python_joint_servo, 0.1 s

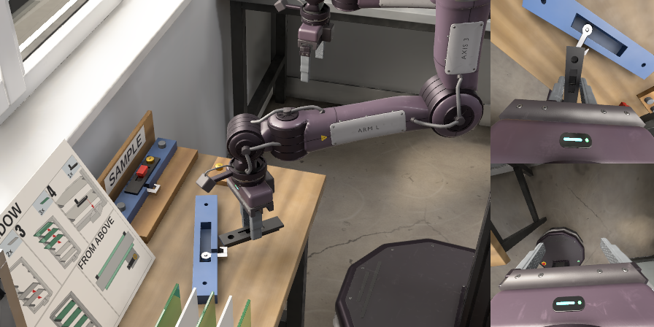R joints -6 2 -12 100 8 -93 5, 412 -163 111, 0 0 -100, 0 -100 0, 110. L joints -8 -1 26 93 -5 -88 24, 364 388 66, -5 2 -100, 71 -70 -5, 29. Torso joints 820. Base. Camera -11 1339 1027, 29 -73 -62, -93 -36 -2
right.servo_j([-0.111, 0.031, -0.210, 1.742, 0.132, -1.626, 0.080])
right.gripper.move(0.110)
left.servo_j([-0.132, -0.015, 0.455, 1.627, -0.084, -1.531, 0.425])
left.gripper.move(0.029)
torso.move(0.820)
base.move(0.000, 0.000, 0.000)

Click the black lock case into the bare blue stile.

left.servo_j([-0.116, 0.025, 0.434, 1.603, -0.179, -1.529, 0.308])
left.gripper.move(0.000)
